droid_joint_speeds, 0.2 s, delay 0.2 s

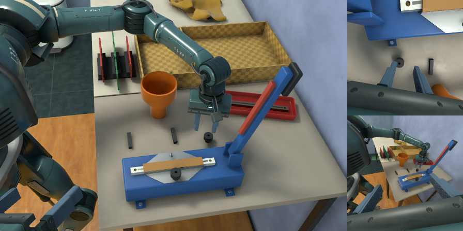R joints 18 60 31 126 -48 88 -46, 301 -243 359, 20 90 -39, 93 -5 37, 110. L joints 84 33 -87 76 -94 88 -47, 552 187 77, -1 -1 -100, -100 0 1, 39. Torso joints 429. Base. Camera 517 -490 847, -6 67 -74, 99 13 4

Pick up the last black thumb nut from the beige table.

[0.00, 0.00, 0.00, 0.00, 0.00, 0.00, 0.00, 0.00, -0.04, -0.03, -0.01, -0.10, -0.01, -0.03, 0.14, 0.65, 0.000, 0.000, 0.000, 0.00]
